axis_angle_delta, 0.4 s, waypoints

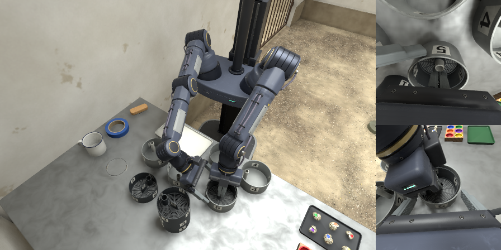R 668 162 61, -6 76 -65, 100 8 0, 107. L 663 205 43, 29 5 -96, -18 98 0, 2. Camera 1059 283 871, -58 -32 -75, -47 88 -1

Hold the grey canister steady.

right position: 0.0 0.0 0.0; rotation: -0.91 0.22 0.36 0.1; gripper: 10.6
left position: 0.0 0.1 -0.1; rotation: -0.89 -0.41 -0.21 0.1; gripper: 2.2
